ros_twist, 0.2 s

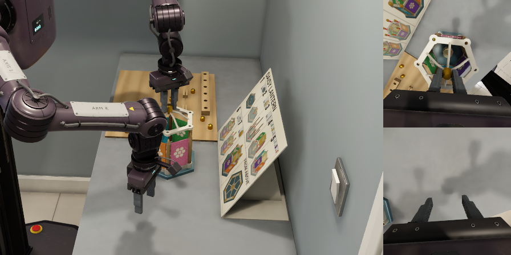R 481 -232 95, -1 0 -100, -19 -98 0, 64. L 478 78 202, 0 0 -100, -75 -66 0, 21. Base. Camera 768 -1345 1123, -12 82 -57, 98 18 4

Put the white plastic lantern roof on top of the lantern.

right_twist: {linear: {x: 0.000, y: 0.000, z: 0.000}, angular: {x: 0.00, y: 0.00, z: 0.00}}
right_gripper: {position: 0.064}
left_twist: {linear: {x: 0.011, y: -0.020, z: -0.011}, angular: {x: 0.00, y: 0.00, z: 0.00}}
left_gripper: {position: 0.000}
cmd_vel: {linear: {x: 0.000, y: 0.000}, angular: {z: 0.00}}
